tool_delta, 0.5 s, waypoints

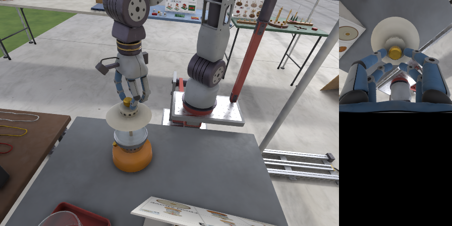R -85 347 453, 0 100 0, -66 0 75, 36, tips 19 -26 147, 18 26 147, -18 16 144, -18 -15 144. Base. Camera 623, 5 66 75, 100 -8 0

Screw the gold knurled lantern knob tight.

R511516500500500366499t500501500i500500500m500509502r500490502 B500500500
